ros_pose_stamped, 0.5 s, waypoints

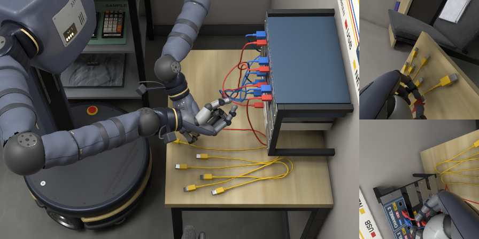R 633 -66 247, 50 80 33, 60 -4 -80, 3, tips 15 33 123, 16 59 124, 7 44 73, -10 40 64, -21 39 58. L 534 -57 39, 36 26 -89, -48 88 6, 4, tips 17 -33 107, 19 -59 109, 7 -44 63, -10 -41 56, -21 -40 51. Camera 886 -827 1394, -26 49 -84, 90 43 -3
right_pose: {position: {x: 0.6327, y: -0.0664, z: 0.2475}, orientation: {x: -0.579, y: -0.002, z: -0.432, w: 0.691}}
right_gripper: {position: 0.0033}
right_thumb: {thumb_x: 0.0154, thumb_y: 0.0332, thumb_z: 0.1227}
right_index: {index_x: 0.0161, index_y: 0.0594, index_z: 0.1236}
right_middle: {middle_x: 0.0065, middle_y: 0.0437, middle_z: 0.0725}
right_ring: {ring_x: -0.0096, ring_y: 0.0404, ring_z: 0.0645}
right_little: {little_x: -0.0212, little_y: 0.0393, little_z: 0.0581}
left_pose: {position: {x: 0.5338, y: -0.0568, z: 0.0389}, orientation: {x: -0.235, y: 0.945, z: 0.084, w: 0.214}}
left_gripper: {position: 0.0037}
left_thumb: {thumb_x: 0.0170, thumb_y: -0.0332, thumb_z: 0.1068}
left_index: {index_x: 0.0186, index_y: -0.0593, index_z: 0.1093}
left_middle: {middle_x: 0.0066, middle_y: -0.0444, middle_z: 0.0629}
left_ring: {ring_x: -0.0101, ring_y: -0.0412, ring_z: 0.0564}
left_little: {little_x: -0.0214, little_y: -0.0404, little_z: 0.0514}

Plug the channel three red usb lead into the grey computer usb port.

right_pose: {position: {x: 0.6148, y: -0.0782, z: 0.2482}, orientation: {x: -0.583, y: -0.121, z: -0.401, w: 0.696}}
right_gripper: {position: 0.0116}
right_thumb: {thumb_x: 0.0154, thumb_y: 0.0270, thumb_z: 0.1245}
right_index: {index_x: 0.0153, index_y: 0.0657, index_z: 0.1254}
right_middle: {middle_x: 0.0064, middle_y: 0.0440, middle_z: 0.0751}
right_ring: {ring_x: -0.0097, ring_y: 0.0406, ring_z: 0.0658}
right_little: {little_x: -0.0208, little_y: 0.0393, little_z: 0.0598}
left_pose: {position: {x: 0.5188, y: -0.0556, z: 0.0559}, orientation: {x: -0.061, y: 0.982, z: 0.081, w: 0.157}}
left_gripper: {position: 0.0000}
left_thumb: {thumb_x: 0.0181, thumb_y: -0.0429, thumb_z: 0.1017}
left_index: {index_x: 0.0198, index_y: -0.0482, index_z: 0.1033}
left_middle: {middle_x: 0.0066, middle_y: -0.0444, middle_z: 0.0627}
left_ring: {ring_x: -0.0101, ring_y: -0.0432, ring_z: 0.0554}
left_little: {little_x: -0.0215, little_y: -0.0416, little_z: 0.0512}
